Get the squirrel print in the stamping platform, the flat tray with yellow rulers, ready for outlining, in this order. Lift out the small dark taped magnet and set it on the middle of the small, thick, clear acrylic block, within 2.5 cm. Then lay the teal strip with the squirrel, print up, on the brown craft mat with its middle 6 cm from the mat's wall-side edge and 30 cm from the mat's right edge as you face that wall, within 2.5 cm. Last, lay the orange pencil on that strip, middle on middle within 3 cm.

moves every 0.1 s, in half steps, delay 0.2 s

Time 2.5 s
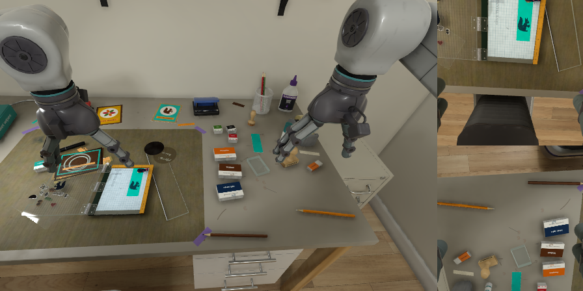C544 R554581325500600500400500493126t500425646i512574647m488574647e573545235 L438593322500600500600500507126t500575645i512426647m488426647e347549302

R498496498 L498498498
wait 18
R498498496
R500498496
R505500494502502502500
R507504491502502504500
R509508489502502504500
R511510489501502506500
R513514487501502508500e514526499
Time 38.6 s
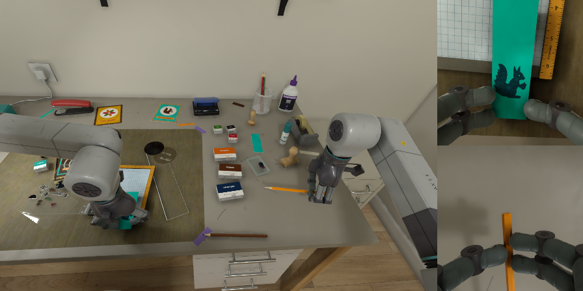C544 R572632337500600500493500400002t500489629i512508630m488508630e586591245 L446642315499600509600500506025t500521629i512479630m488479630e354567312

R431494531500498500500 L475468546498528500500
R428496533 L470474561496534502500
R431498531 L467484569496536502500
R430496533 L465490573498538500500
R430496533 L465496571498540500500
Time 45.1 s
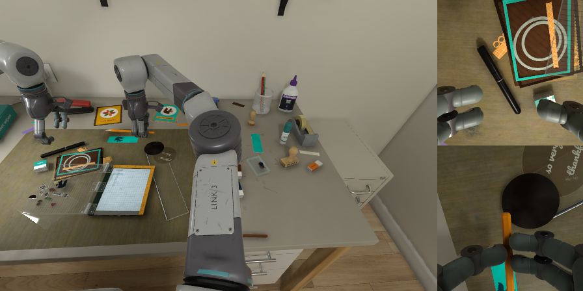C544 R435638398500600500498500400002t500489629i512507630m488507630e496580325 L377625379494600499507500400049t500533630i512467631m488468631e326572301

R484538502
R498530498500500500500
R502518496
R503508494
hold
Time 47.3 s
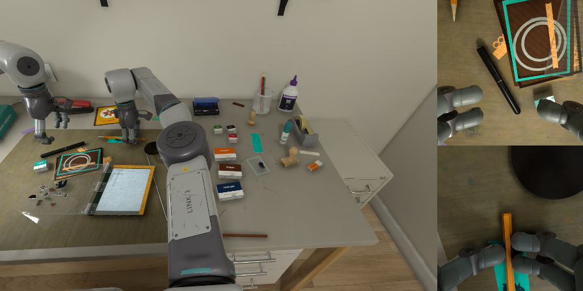C544 R429647399500600500498500400008t500485630i512511630m488511630e488585325 L378625378494600499507500400049t500533630i512467631m488468631e327572301

R505466494
R511446489
R526432480
R550434465
R569448450
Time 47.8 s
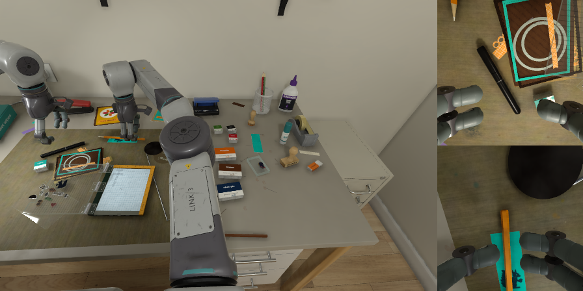C544 R432637398500600500498500400018t500482629i512517630m488517630e493580325 L377625379494600499507500400049t500533630i512467631m488468631e327572301

R582462444
R582470442e602480484
R578474443e592484479
R567478450e572488479
R550484463e550500485
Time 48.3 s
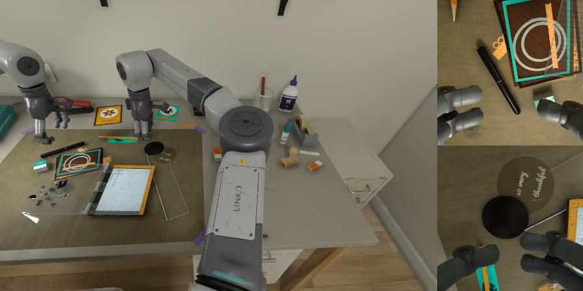C544 R451627384500600501498501400018t500482630i512517630m488517630e522572321 L378625378494600499507500400049t500533630i512467631m488468631e327572301

R532488477e527502491
R517494488
hold
hold
hold
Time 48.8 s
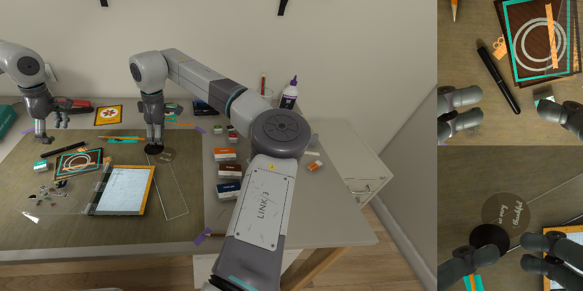C544 R459625379500600500498500400018t500482630i512517630m488517630e531571318 L378625378494600499507500400049t500533630i512467631m488468631e327572301

hold
hold
hold
hold
hold
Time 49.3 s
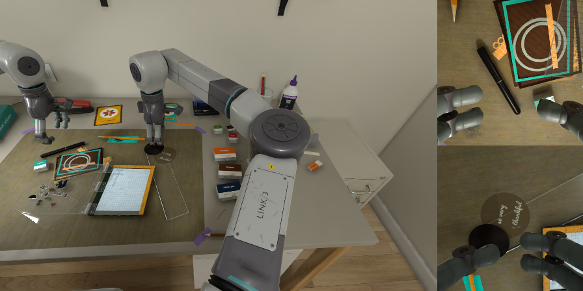C544 R459625379500600500498500400018t500482630i512517630m488517630e531571318 L378625378494600499507500400049t500533630i512467631m488468631e327572301

hold
hold
hold
hold
hold
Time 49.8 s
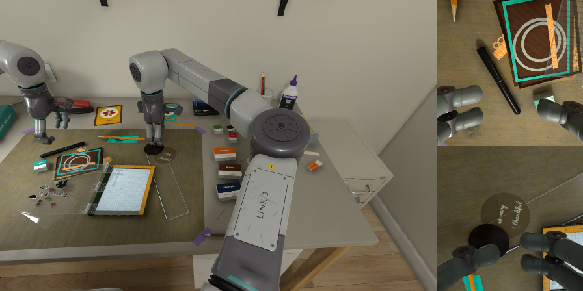C544 R459625379500600500498500400018t500482630i512517630m488517630e531571318 L378625378494600499507500400049t500533630i512467631m488468631e327572301

done
